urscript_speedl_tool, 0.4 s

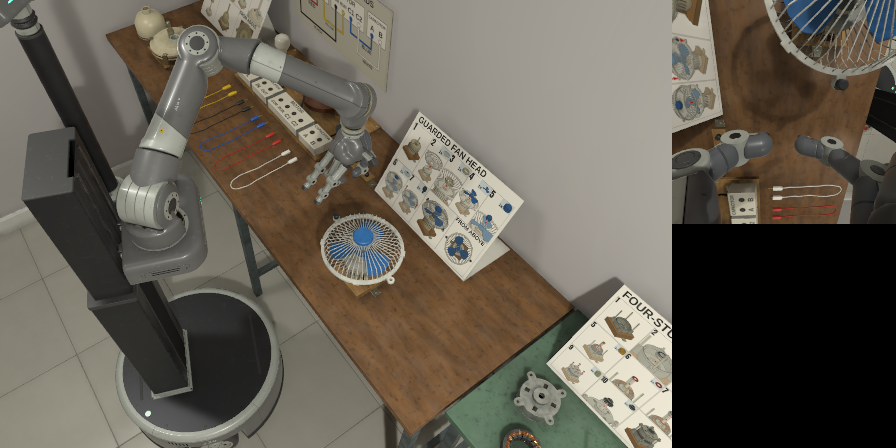R 35 1183 1038, -4 100 -4, -82 -6 -57, 22, tips 0 -24 158, 30 124 158, 0 21 160, -30 124 158. Base. Camera 1388, 0 80 60, 100 0 0

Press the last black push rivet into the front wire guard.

speedl(in_tool([-0.139, -0.197, 0.007, 0.00, 0.00, 0.00]), a=5)
rq_move(219)
set_thumb([0.000, 0.000, 0.000])
set_index([0.000, 0.003, -0.002])
set_middle([0.000, 0.000, 0.000])
set_ring([0.000, 0.003, -0.003])
set_base([0.000, 0.000, 0.000])
